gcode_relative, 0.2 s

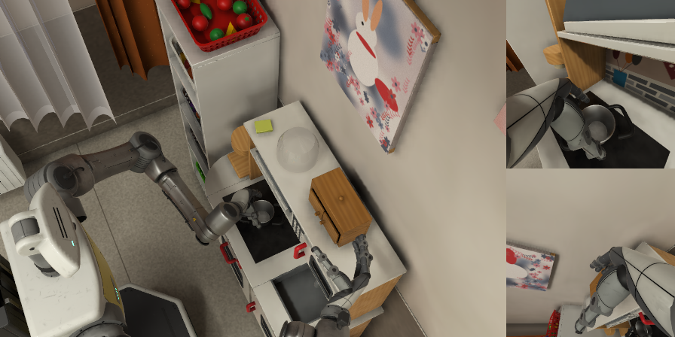R 649 -235 1211, 14 98 13, 93 -9 -35, 104, tips 9 -10 133, 25 112 135, 7 113 135, -11 113 131. L 620 131 711, 42 -22 -88, -41 -91 3, 66, tips 10 4 134, 17 -108 136, 7 -47 80, -11 -44 71. Camera 283 -576 2450, 20 43 -88, 90 -43 -1

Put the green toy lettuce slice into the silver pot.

T2 G91 G1 X-12.4 Y12.9 Z34.0 A-0.8 B-2.8 C-1.1 S65.7
